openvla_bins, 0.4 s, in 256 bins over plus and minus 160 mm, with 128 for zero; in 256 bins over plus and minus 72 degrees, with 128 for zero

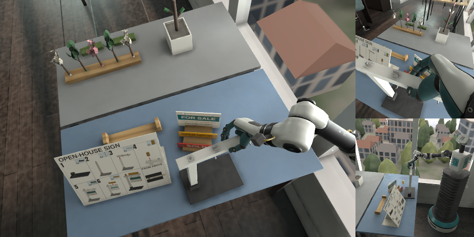R 164 80 766, -40 61 69, -37 -79 49, 25, tips 15 25 124, 23 65 125, 6 65 125, -10 43 56, -22 42 51. Base. Camera 1891, -9 -46 -88

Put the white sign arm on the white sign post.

128 128 129 128 128 128 64 127 111 132 129 137 131 128 136 131 128 128 128 128 128 128 128 128 128
